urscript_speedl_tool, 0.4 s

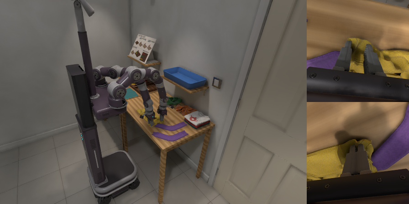R 94 926 1275, -5 100 -1, 37 1 -93, 3. L -3 933 1220, 11 99 8, -54 0 84, 28. Base. Camera 951, 1 50 86, 100 -2 0

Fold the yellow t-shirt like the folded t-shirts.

speedl(in_tool([0.000, 0.000, 0.000, 0.00, 0.00, 0.00]), a=5) # right
rq_move(254) # right
speedl(in_tool([-0.001, 0.003, 0.004, 0.00, 0.00, 0.00]), a=5) # left
rq_move(178) # left
set_base([0.000, 0.000, 0.000])
